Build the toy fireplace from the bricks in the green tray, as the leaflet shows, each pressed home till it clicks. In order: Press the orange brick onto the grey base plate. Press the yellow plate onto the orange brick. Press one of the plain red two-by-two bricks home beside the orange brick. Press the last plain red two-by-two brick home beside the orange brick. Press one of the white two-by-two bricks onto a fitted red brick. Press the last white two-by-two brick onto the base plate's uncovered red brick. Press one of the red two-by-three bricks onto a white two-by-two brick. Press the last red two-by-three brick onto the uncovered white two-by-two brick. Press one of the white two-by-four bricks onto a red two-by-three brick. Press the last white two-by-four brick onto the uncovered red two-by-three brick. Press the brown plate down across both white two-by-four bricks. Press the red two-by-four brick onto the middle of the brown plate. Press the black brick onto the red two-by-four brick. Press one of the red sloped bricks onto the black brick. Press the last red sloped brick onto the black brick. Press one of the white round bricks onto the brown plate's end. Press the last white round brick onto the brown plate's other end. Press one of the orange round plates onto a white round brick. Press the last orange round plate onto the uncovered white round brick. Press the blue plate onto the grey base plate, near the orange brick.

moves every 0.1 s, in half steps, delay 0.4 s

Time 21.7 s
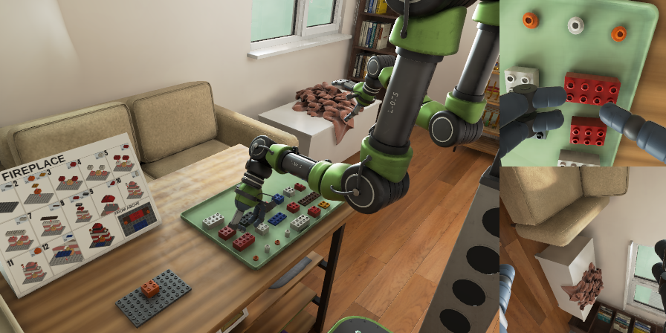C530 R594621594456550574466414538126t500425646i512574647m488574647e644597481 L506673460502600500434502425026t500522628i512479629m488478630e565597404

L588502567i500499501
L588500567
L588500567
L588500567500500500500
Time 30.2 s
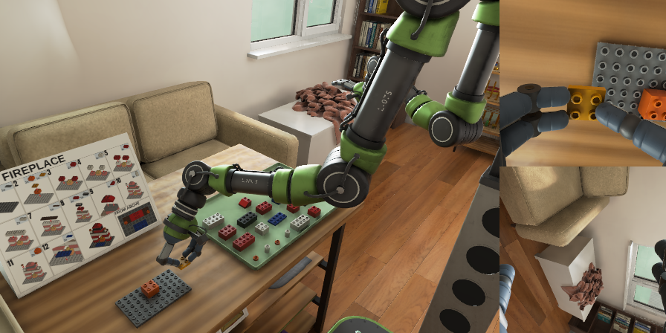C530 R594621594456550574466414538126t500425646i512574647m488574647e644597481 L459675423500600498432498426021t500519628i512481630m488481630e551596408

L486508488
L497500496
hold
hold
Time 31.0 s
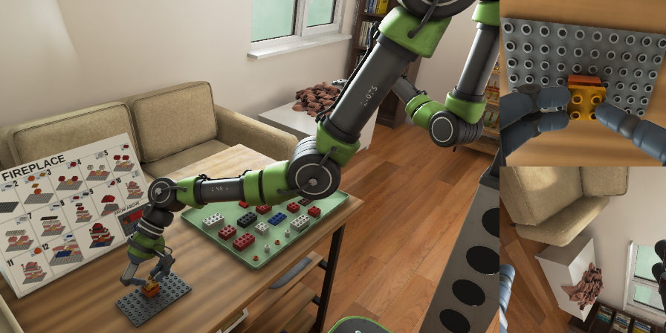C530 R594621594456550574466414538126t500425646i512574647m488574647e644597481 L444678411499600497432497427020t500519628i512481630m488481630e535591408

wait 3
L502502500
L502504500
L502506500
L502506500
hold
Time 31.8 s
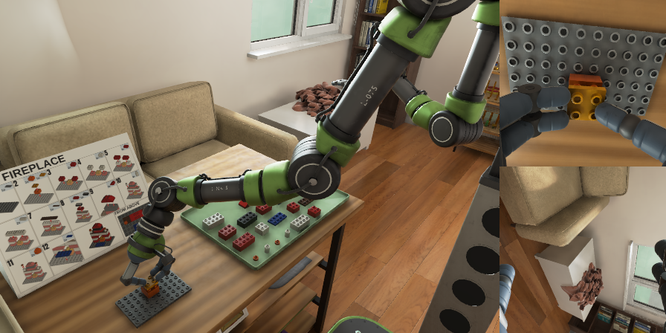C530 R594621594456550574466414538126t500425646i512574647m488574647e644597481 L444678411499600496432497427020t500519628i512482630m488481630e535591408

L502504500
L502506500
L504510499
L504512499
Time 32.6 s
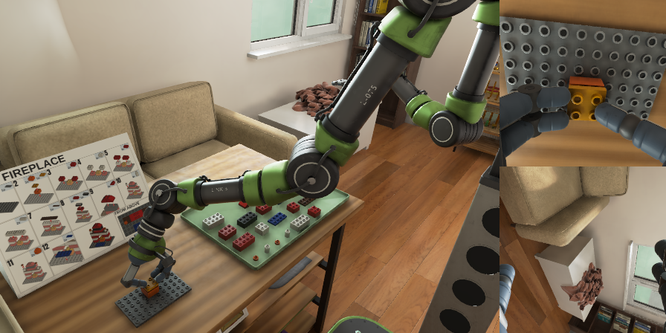C530 R594621594456550574467414538126t500425646i512574647m488574647e644597481 L444680411498600496432496427020t500519628i512482630m488482630e534591409

hold
hold
L504508499t500499501
L504502499i500501500m500501500
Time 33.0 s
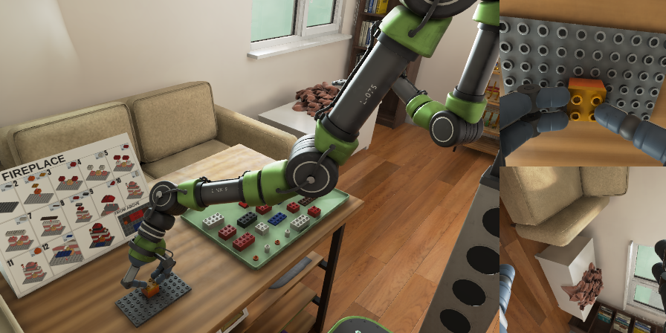C530 R594621594456550574467414538126t500425646i512574647m488574647e644597481 L444681411498600496432496427020t500518627i512481629m488481629e534591409

L504500497t500501500i500499500m500499500
L504498497t500502500i500497500m500497500
L504488497t500503500
L504474499
L502462500i500498500m500498500
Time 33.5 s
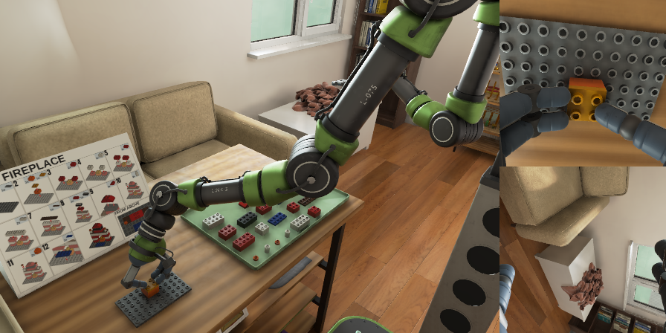C530 R594621594456550574467414538126t500425646i512574647m488574647e644597481 L444681411498600496432496427020t500519627i512482630m488481629e534591409

L502464500t500502502m500498501
L502474500t500503502i500498501
hold
hold
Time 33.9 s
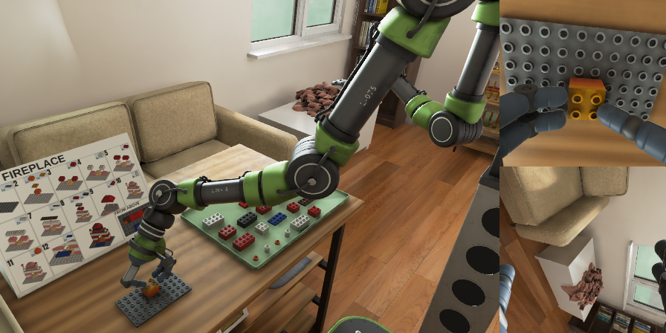C530 R594621594456550574466414538126t500425646i512574647m488574647e644597481 L444679411499600496432496427025t500521627i512479630m488479629e535592408

hold
Lt500501501m500499501
Lt500507507i500494506m500494506
Lt500522516i500478515m500478515
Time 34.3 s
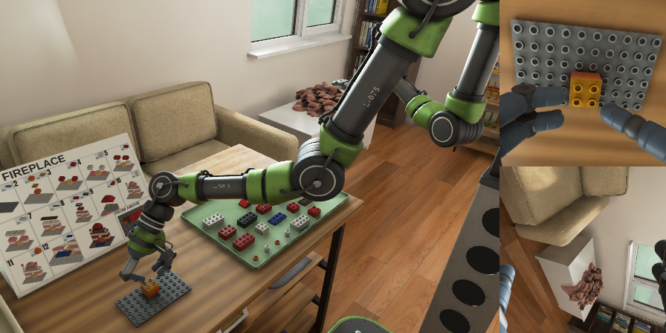C530 R594621594456550574466414538126t500425646i512574647m488574647e644597481 L444675411499600497432497427029t500524629i512477630m488477630e537592408

Lt500539516i500461516m500461516
Lt500539509i500458509m500458509
hold
Lt500513499i500486499m500486499
Lt500507499i500496499m500496499
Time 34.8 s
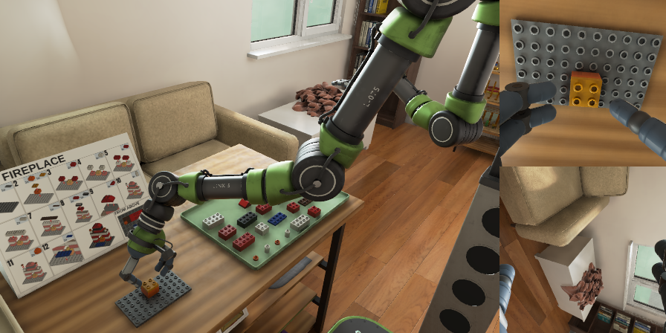C530 R594621594456550574466414538126t500425646i512574647m488574647e644597481 L444675411499600497432497427059t500538641i512463642m488463642e537592408

hold
L504496501500496500500t500496500i500504500m500504500
L518486516500480500500t500488500i500512500m500511500
L535476534500462500500m500511500
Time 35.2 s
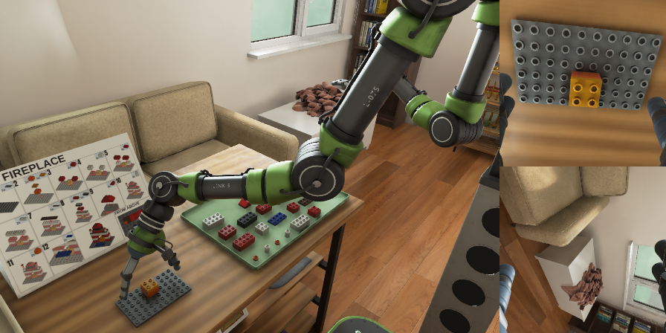C530 R594621594456550574466414538126t500425646i512574647m488574647e644597481 L444675411499600497432497427126t500573646i512426647m488426647e537592408

L555476551500450500500t500490499i500510499m500510499
L571484563500444498500t500490499i500510499m500510499
L582490570504440499500t500489500i500511500m500511500
L585494573506438501500t500488500i500512500m500512500
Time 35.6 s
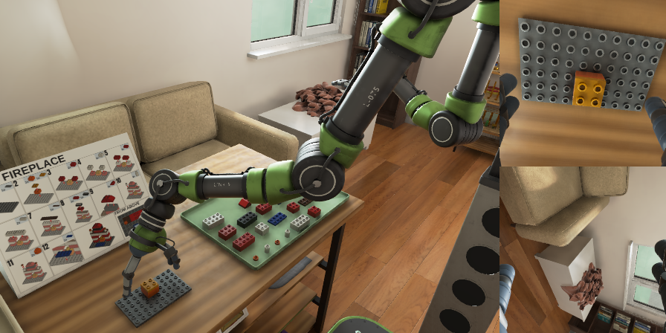C530 R594621594456550574466414538126t500425646i512574647m488574647e644597481 L446674413499600497437497423115t500567646i512435647m488434647e537592408

L585496573509434505500t500488500i500513500m500512500
L587500573511432507500t500488500i500512500m500512500
L587500573513430508500t500488500i500512500m500512500
L587500573517430510500t500488500i500512500m500512500
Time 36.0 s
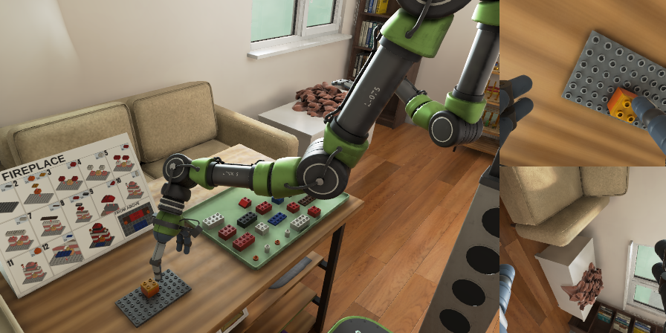C530 R594621594456550574466414538126t500425646i512574647m488574647e644597481 L457671424500600497465497406090t500554646i512447647m488447647e541593411

L587500573522428511500t500496500i500502500m500503500
L586500571524426511500t500496500i500503500m500503500
L585500573525424509500t500497500i500503500m500503500
L585500573527422504500t500495500i500505500m500505500
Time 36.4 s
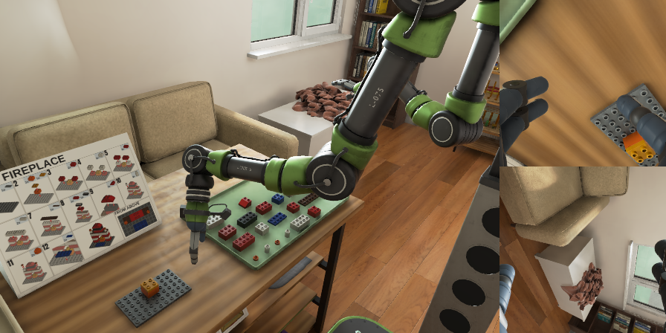C530 R594621594456550574466414538126t500425646i512574647m488574647e644597481 L472671437494600503505503400061t500539646i512462647m488461647e547595412

L583500576526420500500t500499500i500501500m500501500
L583498576526418496500t500496499i500503499m500503499
L585498575521416489500t500499500i500502500m500503500
L585498573514416482500t500496500i500503500
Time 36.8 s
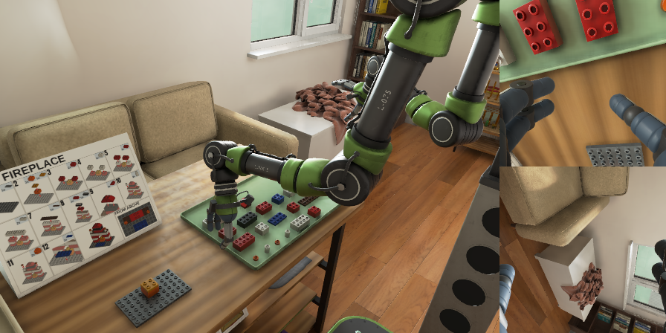C530 R594621594456550574467414538126t500425646i512574647m488574647e644597481 L486671450484598511546517413050t500534646i512467647m488466647e555596410

L587500573509418477500t500494499i500505500m500505500
L585500575504422473500t500501500i500501500m500501500
L583498576500424474500t500502500i500499500m500499500
L583498576498426474500
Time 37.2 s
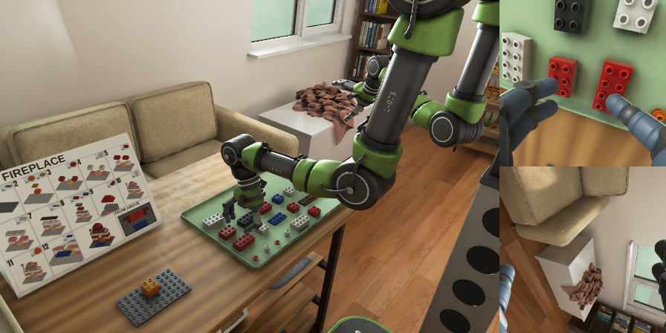C530 R594621594456550574467414538126t500425646i512574647m488574647e644597481 L500671463479597514581526447044t500531645i512470646m488470646e560597407

L581498578499428478500m500499500
L583498578497432480500
L583498578498436482500
L583500578500438484500
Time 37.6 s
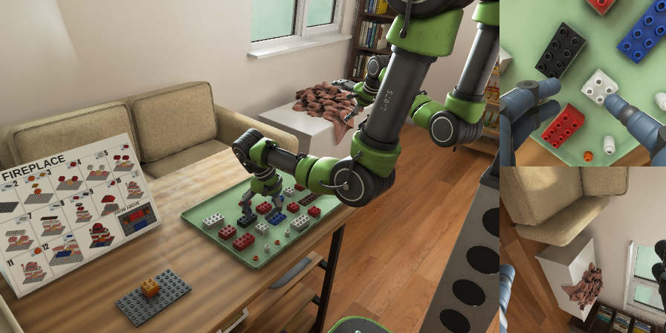C530 R594621594456550574466414538126t500425646i512574647m488574647e644597481 L514671476487599507599514490041t500530645i512471646m488471646e560597409

L581502576500442488500
L576506572501444492500
L562514558501444496500
L548520542502446500500
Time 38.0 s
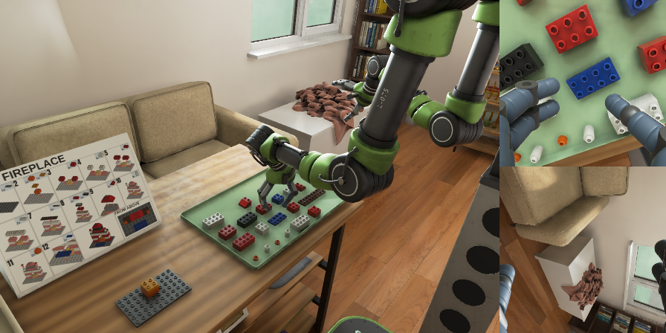C530 R594621594456550574467414538126t500425646i512574647m488574647e644597481 L528671489496600501596504529042t500530645i512470646m488471646e560596412

L528516525502462500500
hold
L505502503
L502500500502498500500
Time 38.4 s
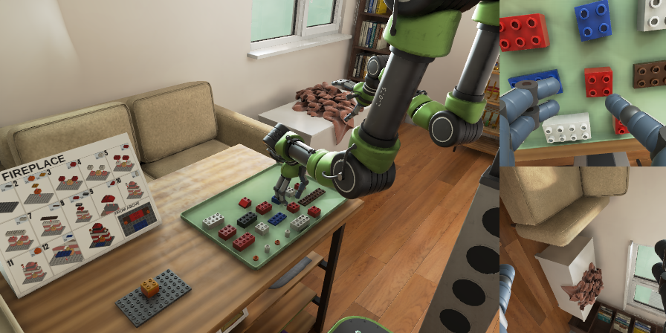C530 R594621594456550574467414538126t500425646i512574647m488574647e644597481 L540672500500600499581500559042t500530645i512470646m488471646e561596414

L500500498
hold
hold
hold
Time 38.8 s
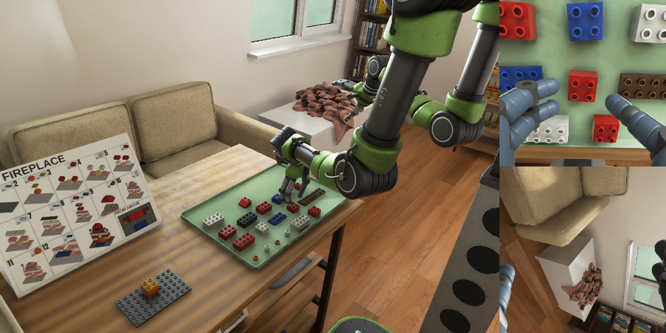C530 R594621594456550574467414538126t500425646i512574647m488574647e644597481 L543674503500600500573500568042t500530645i512470646m488471646e562596413

hold
L499500496
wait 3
L502518498
L504536497t500496500i500504500m500504500
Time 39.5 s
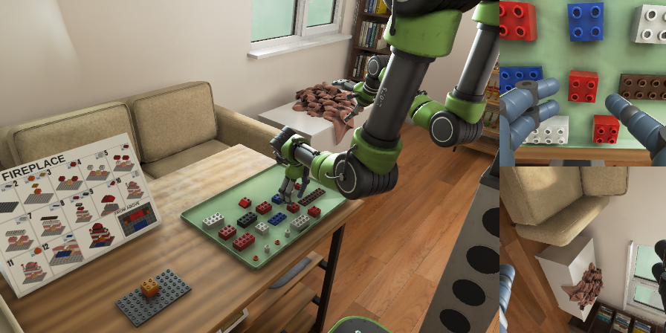C530 R594621594456550574467414538126t500425646i512574647m488574647e644597481 L543674502500600500573500569042t500530645i512470646m488471646e562596413

L504540499t500490500i500511500m500511500
L502530500t500494499i500505499m500505499
Lt500498500i500502500m500502500
L502506498t500498500i500502500m500502500
Lt500488497i500510498m500510498
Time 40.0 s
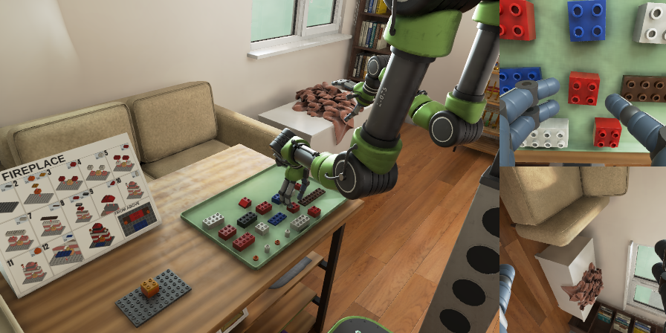C530 R594621594456550574467414538126t500425646i512574647m488574647e644597481 L543677502500600500573500569041t500529645i512471646m488471646e562596414

Lt500478491i500518494m500518494
L500490498t500475489i500520493m500521493
L500478498
L500460498i500521493
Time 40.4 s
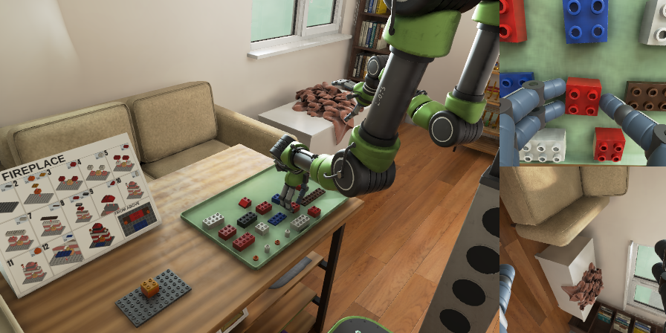C530 R594621594456550574467414538126t500425646i512574647m488574647e644597481 L543681502500600500573500569030t500524645i512476646m488477646e561596415

L500450498m500521492
L500460498
hold
hold
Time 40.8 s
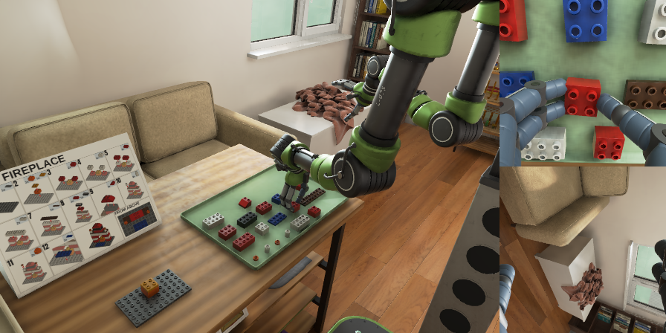C530 R594621594456550574467414538126t500425646i512574647m488574647e644597481 L543680502500600500573500569025t500521644i512478646m488478646e562596414

L502498498
hold
hold
hold
